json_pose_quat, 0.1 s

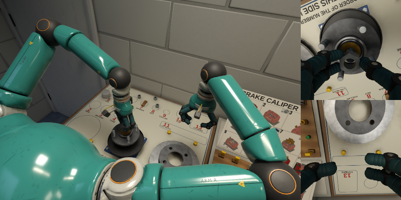R 419 -340 210, -1 0 -100, -1 100 0, 37, tips 0 -28 130, 12 26 131, -12 26 131. L 326 -70 158, 0 -1 -100, 41 91 -1, 23, tips 0 20 145, 12 -19 146, -12 -21 147. Base. Camera -42 -337 710, 68 29 -67, 43 -90 5
{"right": {"position": [0.419, -0.340, 0.210], "rotation": [0.006, 0.007, -1.000, 0.000], "gripper": 0.037, "thumb": [0.000, -0.028, 0.130], "index": [0.012, 0.026, 0.131], "middle": [-0.012, 0.026, 0.131]}, "left": {"position": [0.326, -0.070, 0.158], "rotation": [0.001, -0.212, -0.977, 0.004], "gripper": 0.023, "thumb": [0.000, 0.020, 0.145], "index": [0.012, -0.019, 0.146], "middle": [-0.012, -0.021, 0.147]}, "base": [0.000, 0.000, 0.000]}

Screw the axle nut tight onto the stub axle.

{"right": {"index": [0.012, 0.027, 0.131], "middle": [-0.012, 0.027, 0.131]}, "left": {"position": [0.326, -0.070, 0.144], "rotation": [-0.002, -0.217, -0.976, 0.002], "gripper": 0.008, "thumb": [0.000, 0.011, 0.142], "index": [0.012, -0.014, 0.145], "middle": [-0.012, -0.012, 0.144]}}
